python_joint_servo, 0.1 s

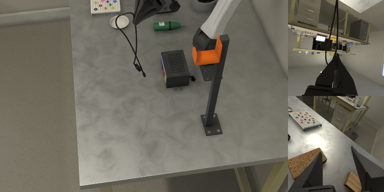R joints -62 -2 143 48 21 48, 289 -370 119, 80 48 -35, 60 -63 50, 75. L joints -23 -28 94 51 91 -3, 328 422 340, 81 37 -46, -39 92 6, 2. Camera 419 1267 1118, -7 -60 -80, -99 15 -2
right.servo_j([-1.090, -0.027, 2.487, 0.842, 0.362, 0.840])
right.gripper.move(0.075)
left.servo_j([-0.407, -0.485, 1.644, 0.889, 1.593, -0.051])
left.gripper.move(0.002)

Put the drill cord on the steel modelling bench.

left.servo_j([-0.292, -0.501, 1.683, 0.896, 1.589, -0.050])
left.gripper.move(0.000)
